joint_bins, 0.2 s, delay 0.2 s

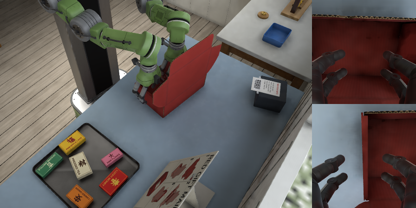R joints -10 -4 61 52 128 138 47, 524 -123 87, 0 0 -100, -1 100 0, 63, tips 18 -40 146, 18 39 146, -18 39 146, -18 -39 146. L joints -21 6 40 67 119 149 51, 513 32 89, 1 0 -100, -1 100 0, 63, tips 19 39 147, 18 -40 147, -18 -39 147, -18 39 147. Torso joints 704. Base. Camera 1061 -602 976, -43 42 -80, 69 73 1

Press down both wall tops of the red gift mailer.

118 133 122 128 130 125 140 129 128 128 128 128 128 128 128 128 128 128 128 128 140 122 132 130 129 127 117 128 128 128 128 128 128 128 128 128 128 128 128 128 128 128 128 128
